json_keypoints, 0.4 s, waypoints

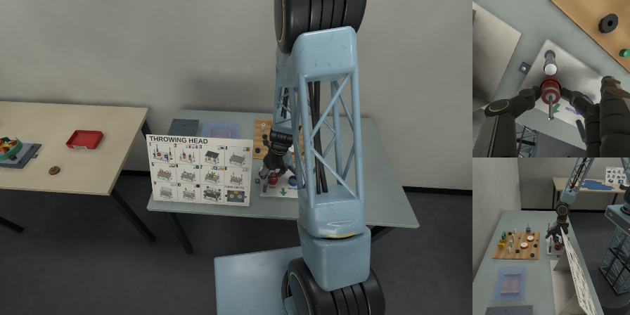R 544 -42 876, 0 -2 -100, 31 -95 2, 32, tips 0 -30 176, 30 101 174, 0 25 178, -30 101 174. Base. Camera 15 194 1714, 61 -8 -79, -12 -99 0
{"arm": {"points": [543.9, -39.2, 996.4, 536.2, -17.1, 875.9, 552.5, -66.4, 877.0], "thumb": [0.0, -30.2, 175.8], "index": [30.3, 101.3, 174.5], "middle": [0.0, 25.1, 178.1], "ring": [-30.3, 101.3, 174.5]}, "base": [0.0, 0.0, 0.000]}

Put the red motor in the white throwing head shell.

{"arm": {"points": [543.9, -39.1, 995.1, 534.8, -12.8, 874.5, 553.9, -70.7, 875.8], "thumb": [0.0, -36.9, 175.5], "index": [30.3, 107.3, 170.8], "middle": [0.0, 32.2, 177.9], "ring": [-30.3, 107.3, 170.8]}}
